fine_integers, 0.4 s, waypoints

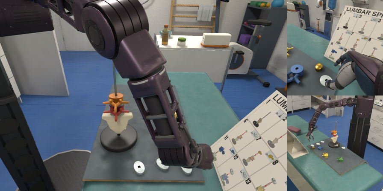R 276 -564 87, 25 40 -88, 84 -55 0, 30, tips 13 10 104, 13 68 105, 5 37 62, -8 34 56, -18 33 50. Base. Camera -80 -731 525, 57 63 -53, 75 -67 2
27631,-56372,8656,-24974,-13499,-6211,2952,1289,1014,10447,1292,6802,10517,538,3651,6220,-836,3390,5561,-1788,3262,5030,0,0,0

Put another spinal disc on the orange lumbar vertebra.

27586,-56324,6233,-24972,-13500,-6204,2967,1302,1001,10446,1294,6820,10519,462,3649,6231,-842,3321,5505,-1763,3241,5057,-2,-2,0
